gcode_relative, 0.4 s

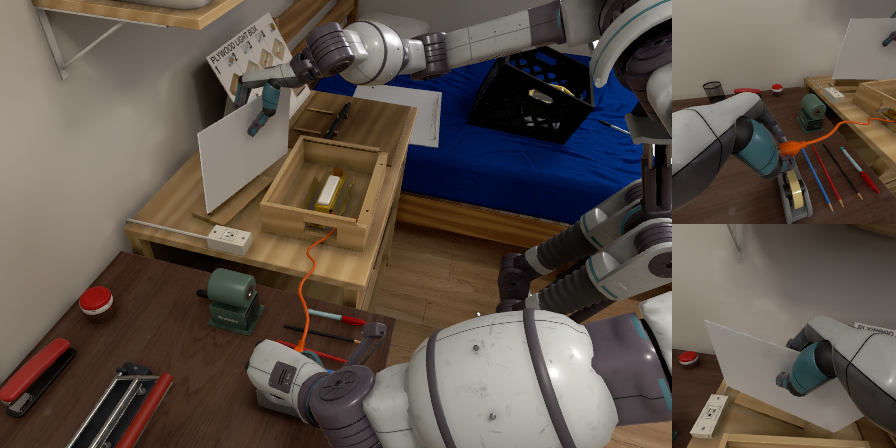R 824 207 228, 23 34 -91, 97 -18 18, 0, tips 21 47 153, 32 66 154, 8 64 154. L 542 663 92, 7 -53 -84, -100 -4 -6, 10, tips 22 -35 153, 24 -75 155, 9 -56 78. Base. Camera 379 1039 764, 20 -72 -66, -95 -30 4

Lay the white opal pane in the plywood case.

T1 G91 G1 X0.3 Y0.1 Z0.2 A0.3 B-0.2 C-0.1 S0.0
T1 M100 (thumb) -1.2 -0.4 0.7
T2 G91 G1 X0.0 Y0.0 Z0.0 A0.0 B0.0 C0.0 S0.0
